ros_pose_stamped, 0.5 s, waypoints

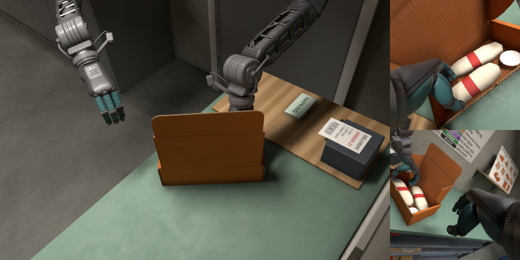R 585 -145 1008, 21 15 -97, 79 56 26, 40, tips 15 19 124, 21 74 125, 4 74 125, -12 74 121. L 567 162 881, -24 0 -97, -97 0 24, 66, tips 15 -6 124, 21 -86 125, 4 -86 125, -13 -86 121. Base. Camera 1167 186 1608, -66 -15 -74, -13 99 -8
right_pose: {position: {x: 0.5846, y: -0.1453, z: 1.0082}, orientation: {x: 0.454, y: 0.881, z: 0.117, w: 0.059}}
right_gripper: {position: 0.0395}
right_thumb: {thumb_x: 0.0152, thumb_y: 0.0194, thumb_z: 0.1240}
right_index: {index_x: 0.0210, index_y: 0.0742, index_z: 0.1250}
right_middle: {middle_x: 0.0041, middle_y: 0.0736, middle_z: 0.1253}
right_ring: {ring_x: -0.0124, ring_y: 0.0744, ring_z: 0.1213}
left_pose: {position: {x: 0.5673, y: 0.1615, z: 0.8808}, orientation: {x: 0.701, y: -0.703, z: -0.086, w: 0.087}}
left_gripper: {position: 0.0656}
left_thumb: {thumb_x: 0.0154, thumb_y: -0.0058, thumb_z: 0.1239}
left_index: {index_x: 0.0211, index_y: -0.0865, index_z: 0.1254}
left_middle: {middle_x: 0.0042, middle_y: -0.0863, middle_z: 0.1254}
left_ring: {ring_x: -0.0126, ring_y: -0.0864, ring_z: 0.1213}
base: {forward: 0.0000, left: 0.0000, turn_left: 0.000}

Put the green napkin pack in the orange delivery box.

right_pose: {position: {x: 0.5844, y: -0.1454, z: 1.0082}, orientation: {x: 0.454, y: 0.881, z: 0.117, w: 0.059}}
right_gripper: {position: 0.0397}
right_thumb: {thumb_x: 0.0151, thumb_y: 0.0197, thumb_z: 0.1240}
right_index: {index_x: 0.0215, index_y: 0.0742, index_z: 0.1258}
right_middle: {middle_x: 0.0041, middle_y: 0.0738, middle_z: 0.1253}
right_ring: {ring_x: -0.0124, ring_y: 0.0751, ring_z: 0.1214}
left_pose: {position: {x: 0.5484, y: 0.1553, z: 0.9399}, orientation: {x: 0.722, y: -0.691, z: -0.016, w: 0.018}}
left_gripper: {position: 0.0664}
left_thumb: {thumb_x: 0.0146, thumb_y: -0.0061, thumb_z: 0.1240}
left_index: {index_x: 0.0212, index_y: -0.0867, index_z: 0.1253}
left_middle: {middle_x: 0.0042, middle_y: -0.0873, middle_z: 0.1254}
left_ring: {ring_x: -0.0125, ring_y: -0.0880, ring_z: 0.1213}
base: {forward: 0.0001, left: 0.0001, turn_left: 0.000}
